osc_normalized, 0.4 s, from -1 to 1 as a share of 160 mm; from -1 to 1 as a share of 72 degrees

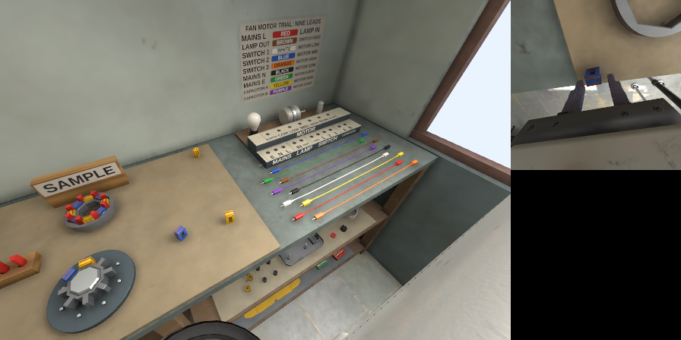R 462 599 45, 0 1 -100, 8 -100 -1, 42. Base. Head -30 43. Camera 242 -41 553, 64 -36 -68, -49 -87 0

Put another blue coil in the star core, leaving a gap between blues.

[0.001, 0.001, -0.011, 0.000, 0.000, 0.000, 0.70, 0.000, 0.000, 0.000, 0.000, 0.000]
